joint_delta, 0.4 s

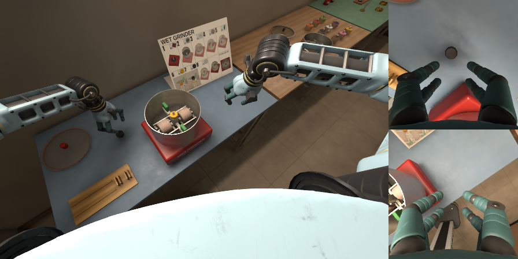R joints 91 69 -94 127 -107 79 -20, 448 -236 255, 30 0 -95, -16 -99 -5, 34, tips 18 -25 131, 19 25 131, -19 25 131, -19 -25 131. L joints 84 48 -108 84 -93 66 16, 517 272 109, 2 0 -100, 93 -38 1, 48, tips 19 32 131, 19 -32 131, -19 -32 131, -19 32 131. Torso joints 853. Base. Camera 119 -12 675, 47 -9 -88, -19 -98 0

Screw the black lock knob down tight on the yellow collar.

R497500498500496497501501t500500500i500500500m500500500r500500500 L442467486401513447479501t500500500i500500500m500500501r500500500 T502 B500500500
